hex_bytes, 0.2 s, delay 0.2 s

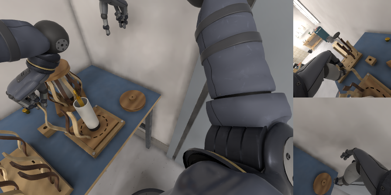R -124 187 553, 0 100 0, 53 0 85, 72, tips 15 3 125, 24 90 126, 7 90 125, -10 40 66, -21 39 59. L -337 314 257, -7 100 -6, 80 9 60, 0, tips 15 -39 124, 16 -53 126, 6 -45 62, -10 -43 56, -22 -41 51. Base. Camera 570, 0 73 68, 100 0 0

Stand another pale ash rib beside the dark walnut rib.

8008008008008008004118008008008008008008008008008008008008008008007F985E80D7F680A7ECFFF800800800800800800800800800800800800800800800800800800
